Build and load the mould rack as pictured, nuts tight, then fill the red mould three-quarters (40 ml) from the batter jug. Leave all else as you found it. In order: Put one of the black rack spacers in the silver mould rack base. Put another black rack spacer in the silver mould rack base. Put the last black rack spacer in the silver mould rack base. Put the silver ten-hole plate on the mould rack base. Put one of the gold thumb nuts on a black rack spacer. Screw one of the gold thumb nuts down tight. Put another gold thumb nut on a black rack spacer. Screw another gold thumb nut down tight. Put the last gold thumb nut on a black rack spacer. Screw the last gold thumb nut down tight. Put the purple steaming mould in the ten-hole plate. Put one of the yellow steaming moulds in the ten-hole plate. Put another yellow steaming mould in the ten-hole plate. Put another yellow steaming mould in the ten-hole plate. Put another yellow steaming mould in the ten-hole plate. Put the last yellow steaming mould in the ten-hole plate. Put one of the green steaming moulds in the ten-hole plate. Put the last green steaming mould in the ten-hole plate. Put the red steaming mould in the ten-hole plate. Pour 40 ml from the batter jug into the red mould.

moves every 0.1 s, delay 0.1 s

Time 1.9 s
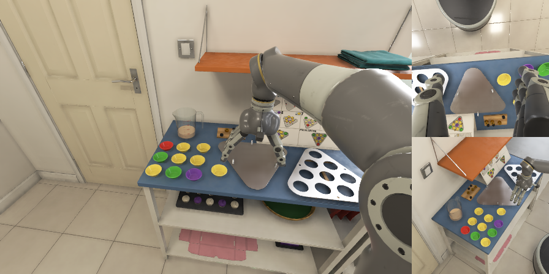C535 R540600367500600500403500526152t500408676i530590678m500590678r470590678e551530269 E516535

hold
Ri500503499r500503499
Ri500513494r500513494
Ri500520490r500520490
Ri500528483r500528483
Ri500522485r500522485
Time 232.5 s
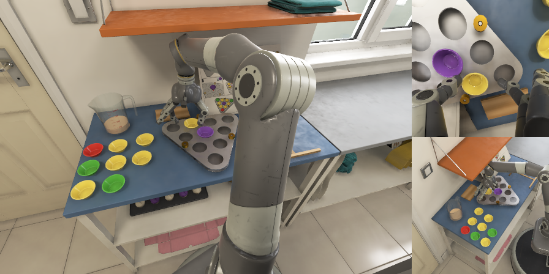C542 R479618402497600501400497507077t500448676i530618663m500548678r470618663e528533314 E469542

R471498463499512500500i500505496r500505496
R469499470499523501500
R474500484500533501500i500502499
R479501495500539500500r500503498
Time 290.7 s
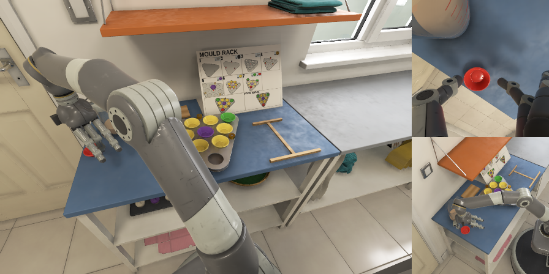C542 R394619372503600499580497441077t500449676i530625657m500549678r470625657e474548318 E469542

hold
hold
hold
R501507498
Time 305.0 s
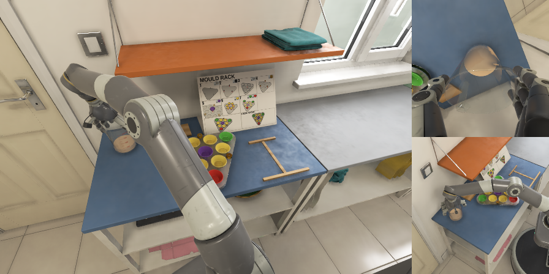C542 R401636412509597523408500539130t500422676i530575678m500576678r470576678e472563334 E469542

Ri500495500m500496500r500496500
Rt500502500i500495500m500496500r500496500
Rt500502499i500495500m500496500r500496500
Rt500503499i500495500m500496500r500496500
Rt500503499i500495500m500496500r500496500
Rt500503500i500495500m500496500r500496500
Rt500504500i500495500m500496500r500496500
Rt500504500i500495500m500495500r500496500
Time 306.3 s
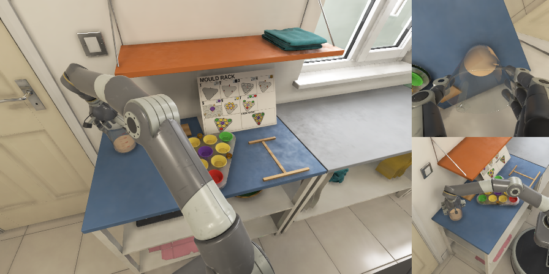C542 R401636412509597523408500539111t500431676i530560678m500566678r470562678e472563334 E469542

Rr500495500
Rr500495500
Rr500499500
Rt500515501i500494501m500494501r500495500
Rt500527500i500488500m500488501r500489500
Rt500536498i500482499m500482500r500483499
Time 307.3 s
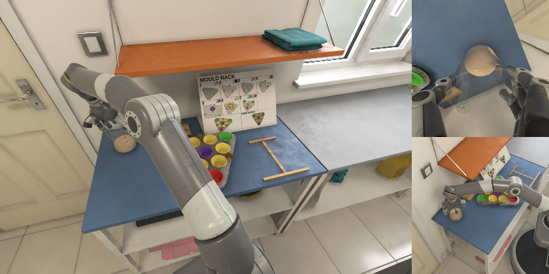C542 R403634412510597524408500540106t500436676i530560678m500565678r470558678e474561334 E469542

R535487485504508494500
R542490483504510492500
R545491481504511491500
R544491479504512491500
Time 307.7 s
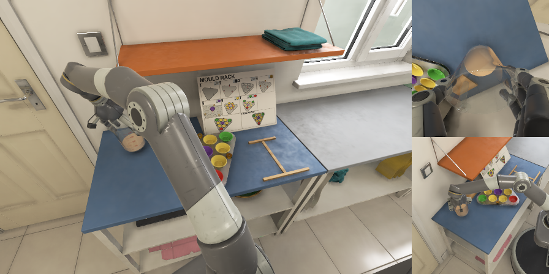C542 R418629406522593528415505552106t500436676i530560678m500565678r470558678e481549325 E469542

R545490479504512490500
R544491479503512490500
R543491480502512489500
R543491479502512489500
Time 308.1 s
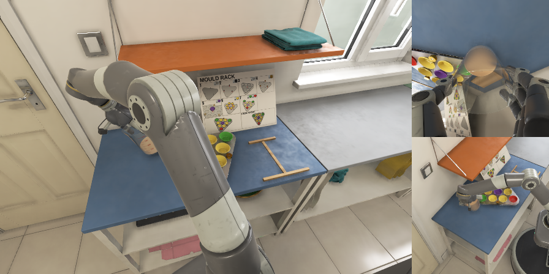C542 R436626398537588528425511565106t500436676i530560678m500565678r470558678e485543318 E469542

R542491478502512489500
R542491479501512489500
R541491479501511489500
R540492479501511489500
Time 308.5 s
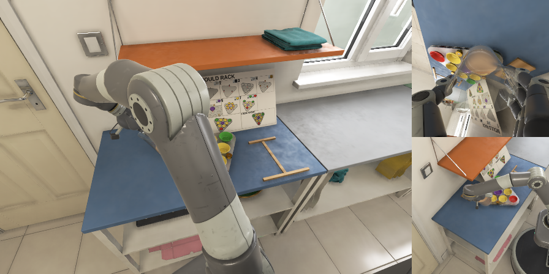C542 R455623389555581523440519577106t500436676i530560678m500565678r470558678e489538311 E469542

R540491479500512489500
R540492479499512489500
R539492479499512489500
R538491479499512489500
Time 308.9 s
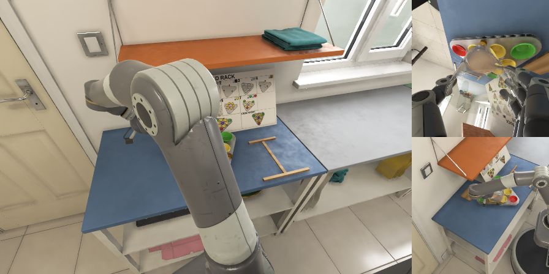C542 R476619379571570512459527587106t500436676i530560678m500565678r470558678e493534306 E469542

R538492480499512489500
R538493480498512489500
R537494481497511489500
R536498482498510490500
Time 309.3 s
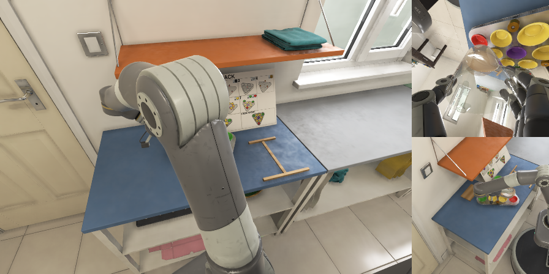C542 R491616371580560499477532592106t500436676i530560678m500565678r470558678e495533304 E469542

R536504483498509492500e508499502
R536511484498507494500
R534518486498505496500
R532522487499503497500
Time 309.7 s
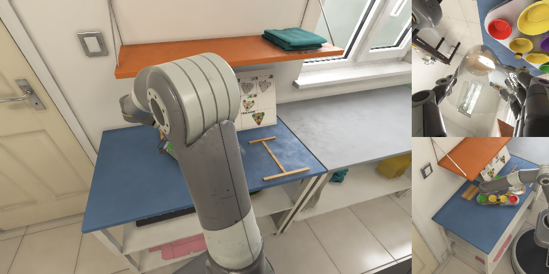C542 R508617364585551487492536593106t500436676i530560678m500565678r470558678e499532304 E469542

R531524489499502498500
R529523490499502499500
R525521491
R519516493500501499500
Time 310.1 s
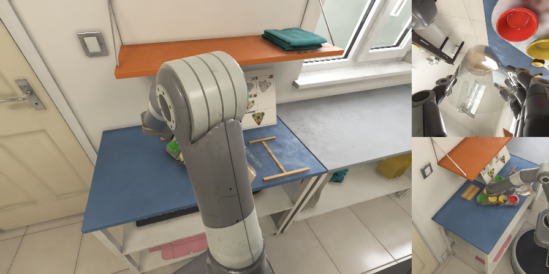C542 R523629358586548483498537593106t500436676i530560678m500565678r470558678e502532305 E469542

R513510495
R506505497
hold
hold
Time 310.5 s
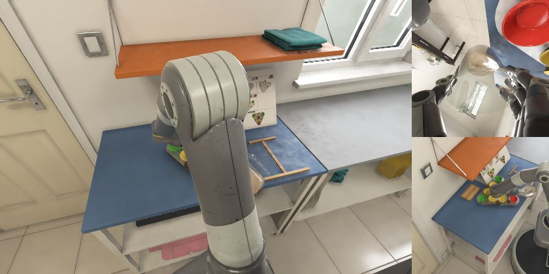C542 R528633356586547482499537593106t500436676i530560678m500565678r470558678e502532306 E469542

hold
hold
R500499500499500499500
hold
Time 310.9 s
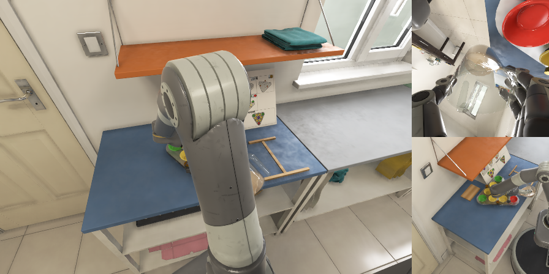C542 R528633356586547483498537593106t500436676i530560678m500565678r470558678e502532306 E469542

hold
hold
hold
hold
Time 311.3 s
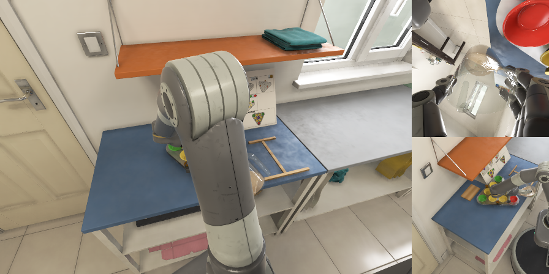C542 R528633356587547482499538593106t500436676i530560678m500565678r470558678e502532306 E469542

hold
hold
hold
hold
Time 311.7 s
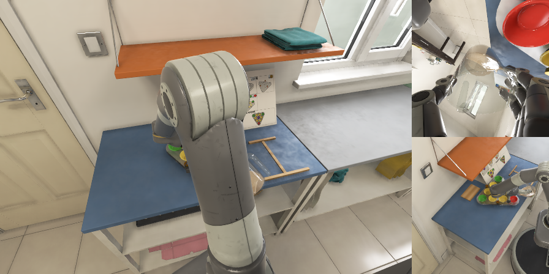C542 R528633356587547482499538593106t500436676i530560678m500565678r470558678e502532306 E469542

hold
hold
hold
hold
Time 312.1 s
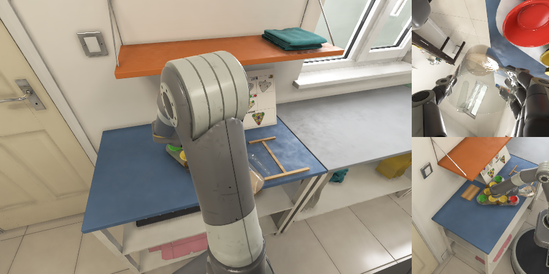C542 R528633356587547482499538593106t500436676i530560678m500565678r470558678e502532306 E469542

hold
hold
hold
hold
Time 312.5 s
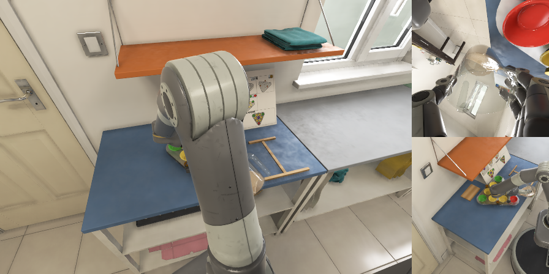C542 R528633356587547482499538593106t500436676i530560678m500565678r470558678e502532306 E469542

hold
hold
hold
hold
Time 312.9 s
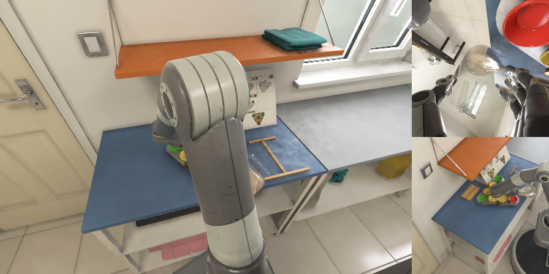C542 R528633356587547482499538593106t500436676i530560678m500565678r470558678e502532306 E469542

hold
hold
hold
hold
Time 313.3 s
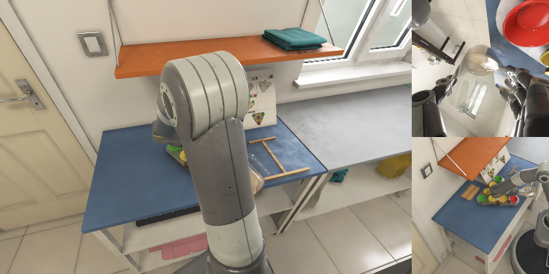C542 R528633356587547482499538593106t500436676i530560678m500565678r470558678e502532306 E469542

hold
hold
hold
hold
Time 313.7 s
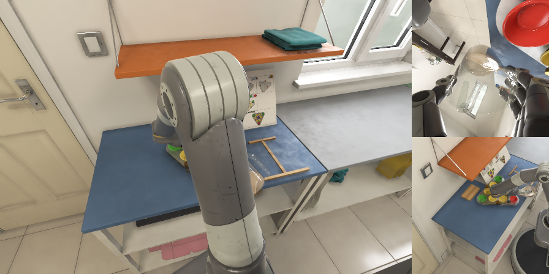C542 R528633356587547482499538593106t500436676i530560678m500565678r470558678e502532306 E469542

hold
hold
hold
hold
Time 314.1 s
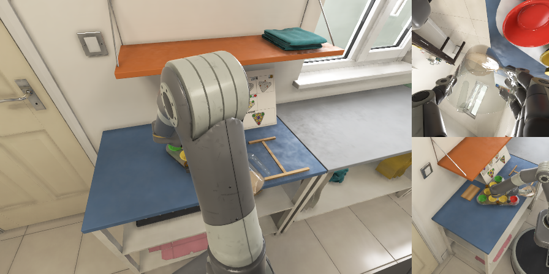C542 R528633356587547482499538593106t500436676i530560678m500565678r470558678e502532306 E469542

hold
hold
hold
hold
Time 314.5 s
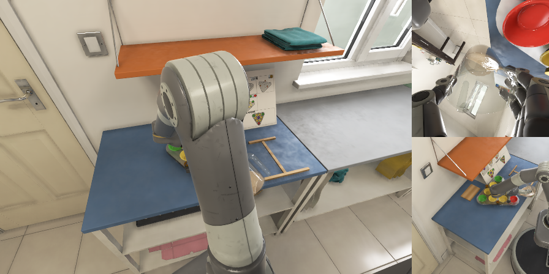C542 R528633356587547482499538593106t500436676i530560678m500565678r470558678e502532306 E469542

hold
hold
hold
hold
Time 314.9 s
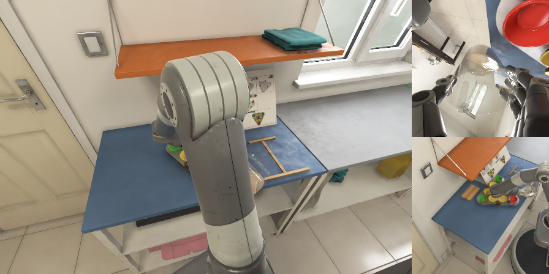C542 R528633356587547482499538593106t500436676i530560678m500565678r470558678e502532306 E469542

hold
hold
hold
hold
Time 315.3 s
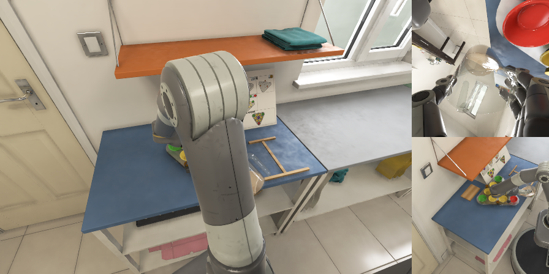C542 R528633356587547482499538593106t500436676i530560678m500565678r470558678e502532306 E469542

hold
hold
hold
hold
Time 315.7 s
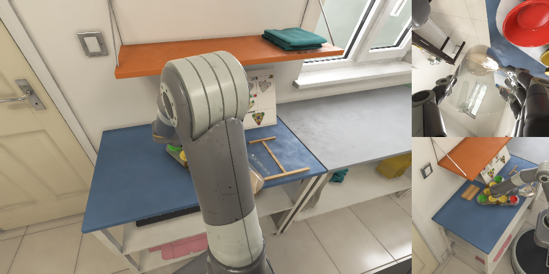C542 R528633356587547482499538593106t500436676i530560678m500565678r470558678e502532306 E469542

hold
hold
hold
hold
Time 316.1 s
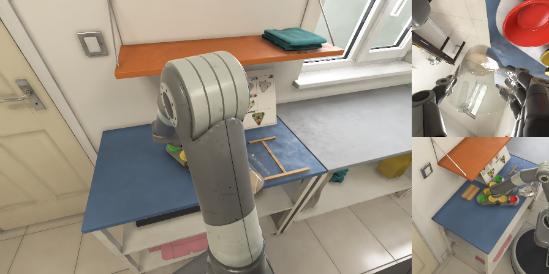C542 R528633356587547482499538593106t500436676i530560678m500565678r470558678e502532306 E469542

hold
hold
hold
hold
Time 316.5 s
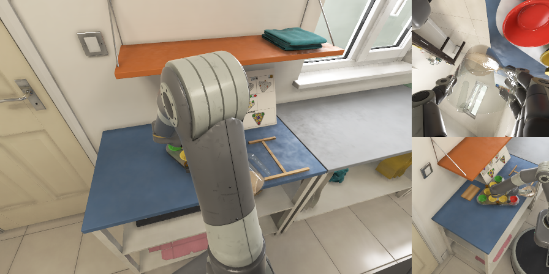C542 R528633356587547482499538593106t500436676i530560678m500565678r470558678e502532306 E469542

hold
hold
hold
hold
